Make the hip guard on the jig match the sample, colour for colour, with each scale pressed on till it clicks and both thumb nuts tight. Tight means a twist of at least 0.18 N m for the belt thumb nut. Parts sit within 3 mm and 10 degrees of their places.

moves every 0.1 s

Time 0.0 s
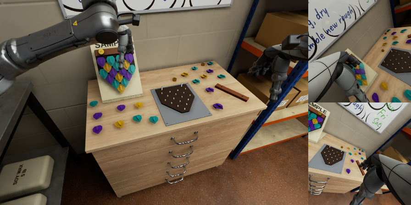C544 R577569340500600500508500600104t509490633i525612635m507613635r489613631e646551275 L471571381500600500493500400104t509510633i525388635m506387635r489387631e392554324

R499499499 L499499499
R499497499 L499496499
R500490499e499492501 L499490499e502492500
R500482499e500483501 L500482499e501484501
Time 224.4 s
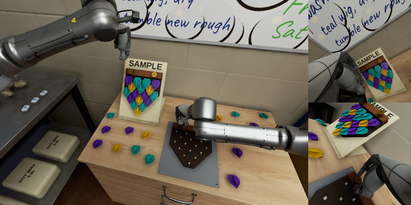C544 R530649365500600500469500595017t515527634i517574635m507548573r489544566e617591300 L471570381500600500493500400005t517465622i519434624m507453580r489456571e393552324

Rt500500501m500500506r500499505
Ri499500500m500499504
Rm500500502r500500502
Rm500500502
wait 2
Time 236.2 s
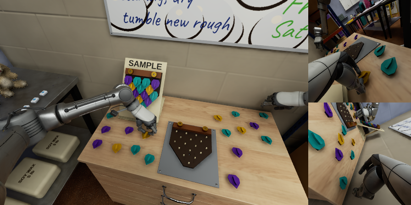C544 R644640386508586550404493526029t513519634i516582636m507547580r489544571e637549289 L489655354503600493406506535005t517465622i519434624m507453580r489456571e398597315

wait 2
R499498499t500499500i500501500
Rt499493501i500509501
Rt497483502i499519501
Rt496476500i500525499
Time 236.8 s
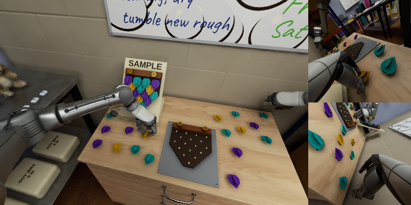C544 R644639386508586550404493526041t512512635i516592637m507547580r489544571e637549289 L489655354503600493406505535005t517465622i519434624m507453580r489456571e398597315

Rt496478498i500519498
Ri501511498
hold
hold
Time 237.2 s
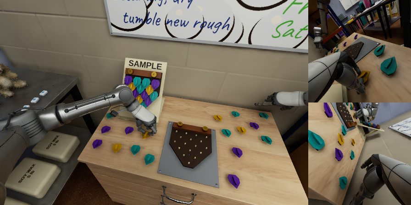C544 R644639386508586550404493526073t509490633i517612634m507547580r489544571e637549289 L489655354503600493406505535005t517465622i519434624m507453580r489456571e398597315

hold
R499503499t501505501i500497501 Lt500497500i500504500
R499509499t501508501i499493501 Lt501495500i501506500
R498514499t502511501i500490501e498520504
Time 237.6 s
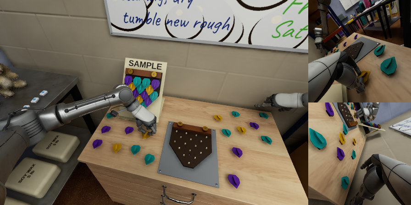C544 R644643386508586550404493526064t510496634i516606636m507547580r489544571e637552290 L489655354503600493406505535000t518462622i519438624m507453580r489456571e398597315

R498516499t502510500i500489500e498523501 Lt501495500i501506500
R499513498t501509499i500490499e498520501 Lt500499500i500502499
R499508499t502509497i500490496e497515501 Lt501491496i501510494m500500498r500500499
R499502499t502509493i500490492 L499499499t502481492i503517489m500500496r500500497
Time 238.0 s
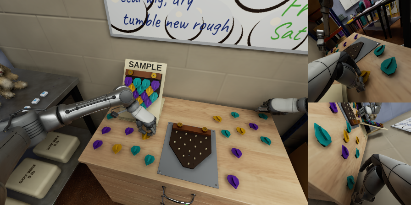C544 R644650386508586550404493526044t512509633i516592633m507547580r489544571e637560289 L489657354503600493406505535000t518460622i519441623m507453579r489456571e398597315

Rt503510491i500490490 L499497499t503475488i505523485
Rt502510491i500491492 L499491499t503476488i505521486m500500496r500500497
Rt502510494i500491495 L499485498t503476488i505522485m500500497r500500497
Rt502508497i501490498 L502475496t503476488i505522486m500500497r500500497
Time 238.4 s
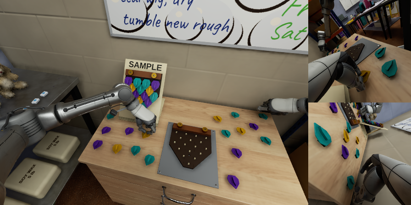C544 R644650386508586550404493526025t515522623i517579623m507547580r489544571e637560289 L489652354503600493406505535000t518459622i519441623m507453575r489456567e397596315

R499499499t501506499i501490500 L507468493500499501500t503476488m500500497r500500497
Ri501489500 L519473484500497501500t503476488m500500497r500499497
Rt501503500i501495500 L531483473500496501500t503476488m500500497r500499497
Rt501504500i501495500m500500501 L537492467499496501500t503476488m500500497r500499497
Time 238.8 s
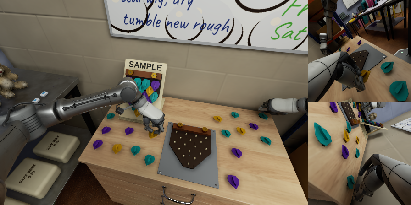C544 R644650386508586550404493526015t516526622i518569624m507547580r489544571e637560289 L500642346502600494405503530000t518459622i519441623m507453571r489455563e398593317

Rt501506500 L538497466499495501500t503476488m500500497
Rt501504500 L539499466500495501500t503476488m500499498r500499498
Rt501504500 L538500467500495501500t503476488m500499498
Rt501504500 L538499466500495500500t503476488m500498499r500498499
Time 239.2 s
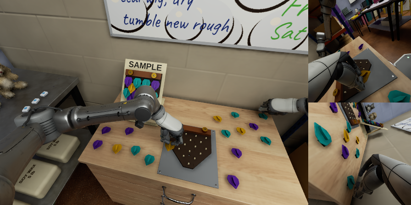C544 R644650386508586550404493526009t517532622i519567624m507547580r489544571e637560289 L517642332500600493403501523000t518459622i519441623m507452568r489454560e408598320

Rt500502500i500497499m500500499 L538499467500495500500t503476488m500499499
Rt500506498i501492496m500500497r500500497 L536502468500495501500t503476488
Rt500502500i499500500m500501500r501500500 L531505472500496501500t503476488
Rt500503499i500498499m500501500r500500499 L521511481500497500500t502476488
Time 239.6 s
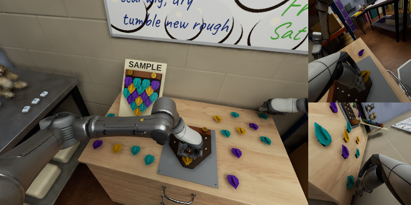C544 R644650386508586550404493526003t517536621i519564622m507547579r490543570e636560289 L533644319498600492401500516000t518459622i519441623m507451567r489453560e422605320

Rt500499501i499504502m500500502r500500502 L511516489t502476488
Rm500500501 L503514494t502476488
Rr500500501 L500509498t502476488
L499504499t502476488
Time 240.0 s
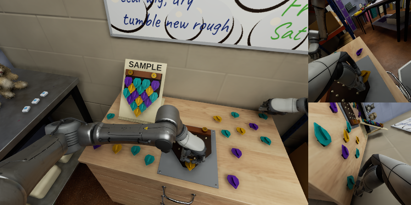C544 R644650386508586550404493526005t517536622i518566624m507547580r489544571e637560289 L535650318499600492401500515000t518459622i519441623m507451567r489453560e425609318

L499501499t502476488
Lt502476488
Lt502476488
Lt502476488
Lt502476488
Lt502476488
Lt502476488
Lt502476488
Lt502476488
Lt502476488
Lt502476488
Lt502476488
R501500498500496500500 L498501499499499500500t502476487
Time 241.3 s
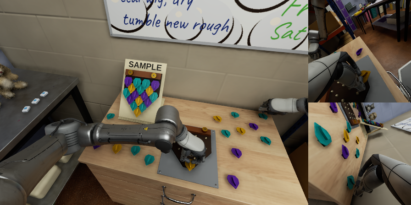C544 R644650386508586550404493526005t517536622i518566624m507547580r489544571e636560289 L535650318499600492401500515000t518459622i519441623m507451567r489453560e424609318

R503503497500492500500e491526508 L496504499499498500500t502476487
R502507498500491500500 L497505500499498500500t502476487
R501509498500493500500 L499505499t502475488
R499510498500496500500 L499505499t502475488
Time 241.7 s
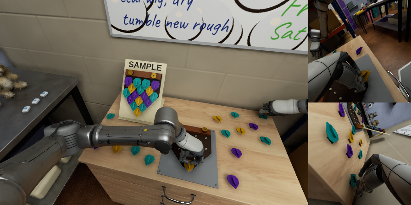C544 R645653386501586550401493515005t517536622i518566624m507547580r489544571e632571292 L534652318499600490401500513000t518459622i519441623m507451567r489453560e424611316

R498509498 L499505499t502475487
R497506498e493520502 L499505500t502476487
R497503498 L499505501t502476487
R498502498 L499507501t502476488
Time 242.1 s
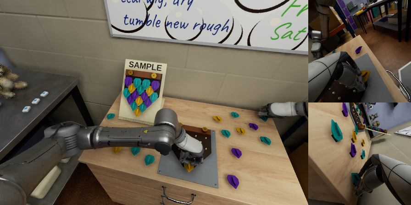C544 R645657386501587550401493514005t517536622i518566624m507547580r489544571e631577293 L534654318499600491401500513000t518459622i519441623m507451567r489453560e424612316

L499509502t502476488
L499509502t502475489i505521487
Lt503476489i505522486
Lt503475489
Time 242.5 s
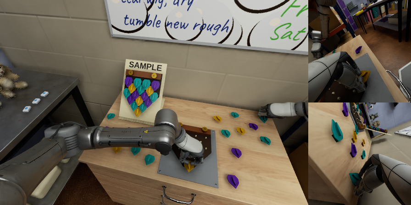C544 R645657386501586550401493514005t517536622i518566624m507547580r489544571e630578294 L535654319500600491401501513000t518460621i519441622m507451567r489453560e424612317

Lt503475489
Lt503475489
Rt500499501 Lt503475489
R499500499 Lt503475489
Lt503475489
R499500500 Lt503475489
Lt503475489
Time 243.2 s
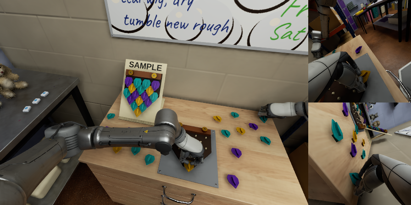C544 R645657386501586550401493514004t517536622i518566624m507547580r489544571e630578294 L535654319499600491401501513000t518460621i519442622m507451567r489453560e424612317

Lt503475489
Lt503475489
Rt500501500i500498500 Lt503475489
R499500499t501504500i501495500 Lt503475489
Lt503475489
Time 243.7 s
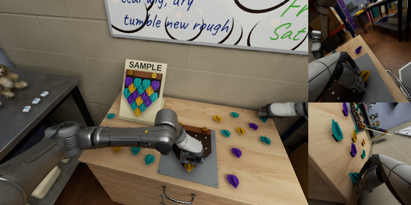C544 R646657386501586550401493514001t518538622i519564624m507547580r489544571e630579294 L535654319499600491401501513000t518460621i519442622m507451567r489453560e424612317

Rt501505500i501495500 Lt503475489
Rt501505500i500495500 Lt503475489
Rt500499500i500495500 Lt503475489
Rt501505498i501495497r500500499 Lt503475489
Rt502515494i503487492m500500497r500500497 Lt503475489
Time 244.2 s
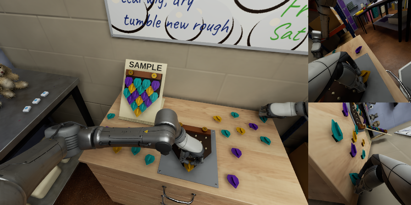C544 R646657386501586550401493514000t518539622i519561624m507547580r489544571e630579294 L535654319499600491401501513000t518460621i519442622m507451567r489453560e424612317

Rt503524489i505480486 Lt503475489
Rt503524488i504479486m500500496r500500497 Lt503475489
Rt503524488i504478486m500500497r500500497 Lt503475489
R498499499t503524488m500500497r500500497 Lt503475489
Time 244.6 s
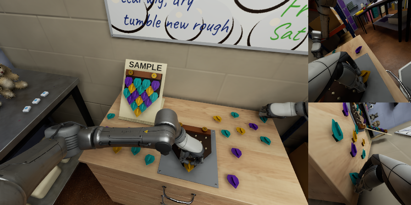C544 R646657386501586550401493514000t518541622i519560623m507547576r489544567e630579294 L535654319499600491401501513000t518460621i519442622m507451567r489453560e424612317

R498497499t502521490i504481489m500500497r500500497 Lt503475489
R499495499t502516493i503486492m500500497r500501497 Lt503475489
R499493499t501511496i502491496m500500497r500501497 Lt503475489
Rt501511496m500500497r500501497 Lt503475489
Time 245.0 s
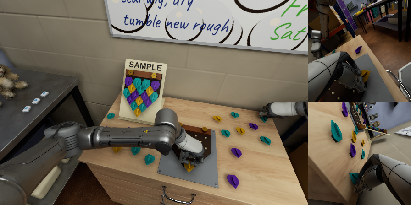C544 R645655386501587550401493514000t518541622i519560623m507547572r489544564e631576293 L535654318499600491401501513000t518460621i519442622m507451567r489453560e424612317

R499497500t501511496m500500497r500501497 Lt503475489
Rt501511496i501490495m500500497 Lt503475489
Rt501511496m500501498r500501499 Lt503475489
R499498499t501511496r500501499 Lt502482493i503516491
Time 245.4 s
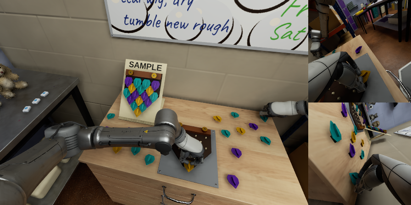C544 R645655386501586550401493514000t518541622i519560623m507547568r489545561e631576294 L535654318499600491401501513000t518460621i519442622m507451567r489453560e424612317

R499493499t501511495m500501499 L499505502t501495499i501505498
R498485499t501511495 L499502501t500501500i499500500
R494473496499500500500t501511495 L498499501i499499500
R486466492498500500500t501511495 L498496501t500501500i500498500
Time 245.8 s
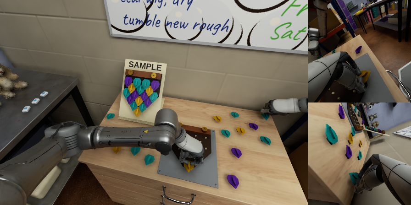C544 R644649385501587550401493514000t518541622i519560623m507548568r489546560e634567291 L534654318499600490401500513000t518462621i519441622m507451567r489453560e424611316

R471474483495501501500t501512495i502489494 L498490500t500501500i500499500
R458485475493501501500t501515494i503487493 L497483500t500502500i500498500
R453492473493501501500t501517492i503484491 L489476505502500500500i499496500m500501504r500501503
R453497473493501502500t502519491i503482490 L479474512504500499500i499495501m500502507r500503506
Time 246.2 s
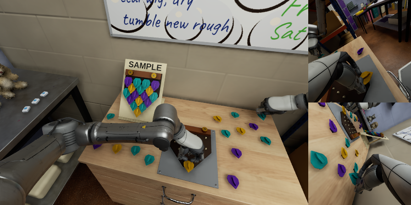C544 R629642376502591542402494517000t518542622i522560623m507548568r489546560e642549282 L532647320499600492401500513002t517463621i519438622m507452568r489453561e422608318

R453499473493501502500t502521490i502480488e502481494 L468483521506499498500t500501501m500501509r500503507
R453499473492502501500t502523488i502478485 L459494527507499498500m500501508r500502507
R453498473492502501500t503523488 L454498529507499498500t500501501r500501505
R454498474493501502500t503523488 L454499529508499499500
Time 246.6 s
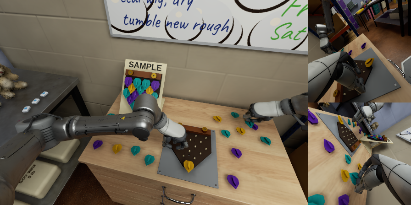C544 R609642364502595532402495520000t518542622i520560623m507548568r489546560e643541278 L516643331502600502401502512004t517464622i518434623m507454578r489457569e405602316

R454499474493501502500t503523488i504478486 L455500529508499499500m499499502r500500502
R454500473492501501500t503523488 L455500529508499498500
R453499474492501501500t503523488 L454500530508499498500
R453498474493501501500t503524488 L454501529508499498500
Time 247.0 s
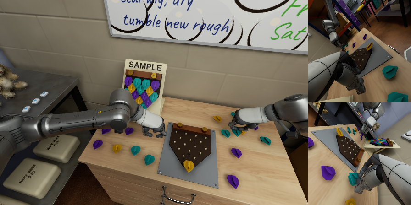C544 R589642352501598521403496523000t518542622i519560623m507548568r489546560e642536280 L496643344504599515401503511005t517464622i519434623m506453580r489457571e388596309

R454498474493502502500t503524488 L455500529508499498500
R454499474493502502500t503524488 L455500529508499499500
R454500473493501501500t503524488 L455500530509499499500
R454499474493501501500t503524488 L455500529509499498500
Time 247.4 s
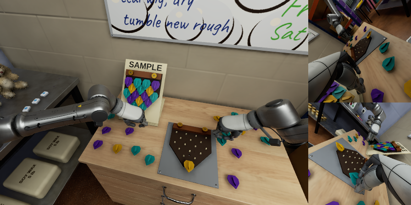C544 R569642340500599511403497526000t518542622i519560623m507548568r489546560e638533285 L476643358507596527401504510005t517464622i519434623m506453580r489457571e375589301

R454499474492501501500t503524488 L455500529508499498500
R454499475493502501500t503524488 L455501529508499498500
R457501476493502501500t503524488 L455500529508499498500
R463504478494501501500t503524488 L456500529508498499500
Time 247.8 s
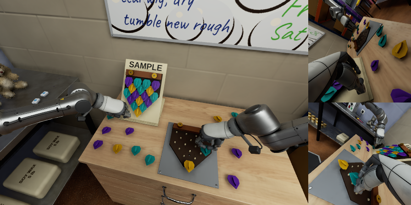C544 R549642328500600500404500529000t518542622i519560623m507548568r489546560e631533295 L456643371510592539401506509005t517464622i519434623m506453580r489457571e367583294

R475511484496501501500t503524488 L458501527508498499500
R486517491t502521490i504481488 L463504524507499499500
R494515496t502518491i503484490 L474510517505500499500
R499510498500500501500t501512495i502489494m500501499r500501499 L485515510504500500500
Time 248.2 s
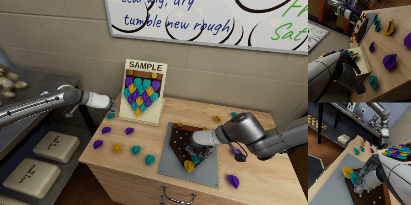C544 R542648323499600496404501530000t518542622i519560623m507548568r489546560e628540299 L440645382511587548401508509005t517464622i519434623m506453580r489457571e365582291

Rt501511495i502490495r500501500 L493514504502499500500
Rt501511495 L498509500
Rt501511495m500500501
R501500499t501511496 L501500499
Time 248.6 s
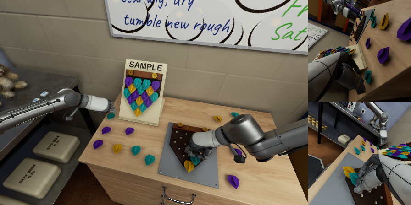C544 R541649323499600496404500530000t518542622i520560623m507549567r489547560e629542299 L438650383511586549401508508005t517464622i519434623m506453580r489457571e366585290

Rt501511496
Rt501511496
Rt501511495
hold
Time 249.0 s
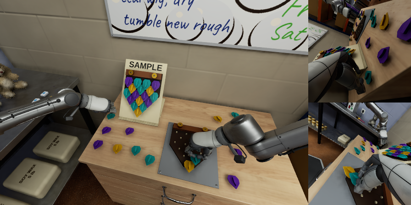C544 R542649323499600496404500530000t518542622i520560624m507549568r489547560e629542299 L438650384511586549401508508005t517464622i519434623m506453580r489457571e366585290

hold
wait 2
R501499499 L501499499
L502499499
hold
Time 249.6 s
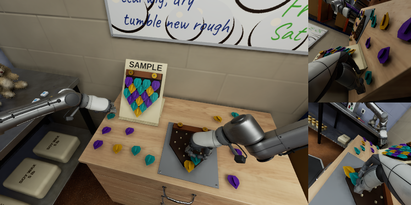C544 R542649323499600496404500530000t518542622i520560623m507549568r489547560e629542299 L439650384511586549401508508005t517464622i519434623m506453580r489457571e366585290

R501500499
hold
hold
R501501499500499499500 L500500498500502500500
R501503500499499497500 L501502497500504501500
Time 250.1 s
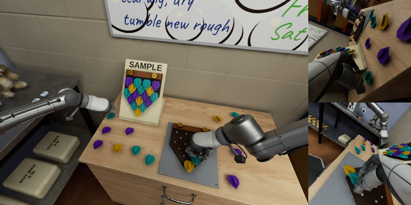C544 R542650323500600495404501529000t518542622i520560623m507549568r489547560e629542299 L439650383511586549401507510005t517464622i519434623m506453580r489457571e366585291

R501505500499500497500 L501505497500504501500
R501505499 L501508497500503500500
R500505499 L501510497500502500500
R500505499 L501510498
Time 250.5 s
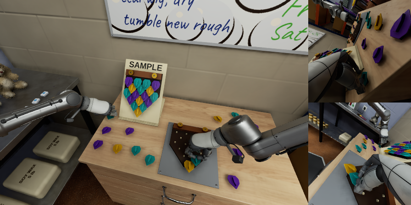C544 R542653324502600495404503529000t518542622i520560623m507549568r489547560e627542301 L439655382513587548401507514005t517464622i519434623m506453580r489457571e367587291

R501505499 L501508499
R501505500 L501505499
R501507501t502512495 L501502499
R502508501t502515494i501488494
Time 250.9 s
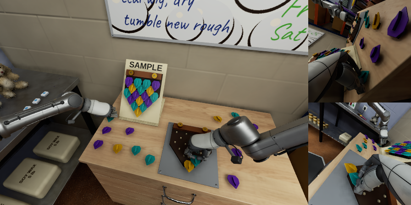C544 R542654324502600495404503529000t518541621i520559622m507549568r489547560e627544302 L439657383513587548401507514005t517464622i519434623m506453580r489457571e368589292

R503508501t503518493i502486493
R503507502t503521492i503484492
Rt502522491i504481490 Lt500501500
Rt503525489i505479487
